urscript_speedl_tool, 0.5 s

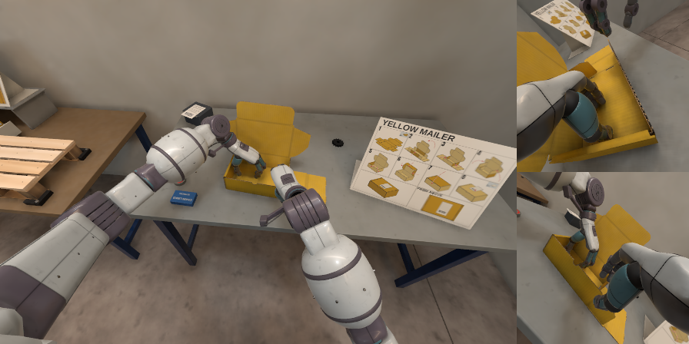R 77 576 424, 7 92 38, -20 -36 91, 45, tips 21 25 153, 30 91 155, 6 90 154. L -45 674 575, -2 100 0, -100 -2 6, 55, tips 21 -20 153, 30 -95 154, 6 -96 154. Base. Head 3 49. Camera 1497, 0 76 65, 100 0 0

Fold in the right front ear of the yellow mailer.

speedl(in_tool([-0.078, -0.123, 0.024, 0.03, 0.01, 0.65]), a=5) # right
rq_move(158) # right
set_thumb([0.000, 0.000, 0.000]) # right
set_index([0.000, 0.000, 0.000]) # right
set_middle([0.000, 0.000, 0.000]) # right
speedl(in_tool([-0.001, -0.001, 0.009, 0.00, 0.00, -0.02]), a=5) # left
rq_move(134) # left
set_thumb([0.000, 0.000, 0.000]) # left
set_index([0.000, -0.002, 0.002]) # left
set_middle([0.000, 0.000, 0.000]) # left
set_base([0.000, 0.000, 0.000])
set_head([0.00, 0.00])
